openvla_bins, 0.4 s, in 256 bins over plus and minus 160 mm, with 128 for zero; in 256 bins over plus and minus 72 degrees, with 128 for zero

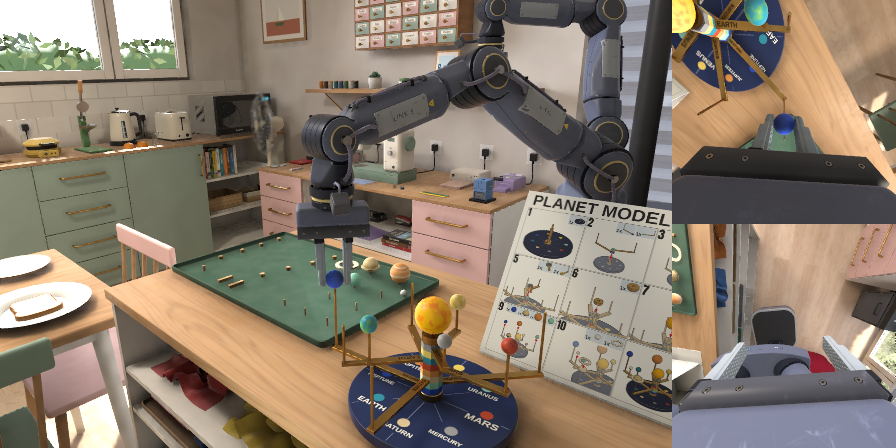R 424 -360 1384, 3 96 29, 48 -27 83, 110. L -2 85 800, 3 96 29, -100 4 -4, 28. Base. Camera 1317, -3 -96 -29

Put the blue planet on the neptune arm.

128 128 128 128 128 128 255 128 136 130 128 128 128 52 128 128 128
